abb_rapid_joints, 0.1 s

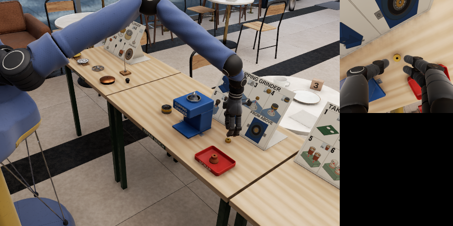R joints 123 37 115 79 47 34 -61, 479 -1000 853, 0 0 -100, -88 -47 0, 36, tips 0 -30 177, 15 28 178, -15 29 178. Torso joints 589. Base. Camera -724 -1131 1683, 79 29 -53, 36 -93 2
MoveAbsJ [123.5,36.6,115.4,78.9,47.2,33.6,-60.7], vmax, fine, tool0;
g_MoveTo 36.3;
Set_thumb [0.0,-30.2,176.7];
Set_index [15.2,28.4,178.3];
Set_middle [-15.2,28.9,177.8];
Set_torso [589.2];
Set_base [0.0,0.0,0.0];

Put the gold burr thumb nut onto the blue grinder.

MoveAbsJ [123.5,36.6,115.6,79.1,46.8,33.4,-61.0], vmax, fine, tool0;
g_MoveTo 36.2;
Set_thumb [0.0,-29.9,176.7];
Set_index [15.2,28.5,177.8];
Set_middle [-15.2,29.0,177.7];
Set_base [0.0,0.2,0.0];
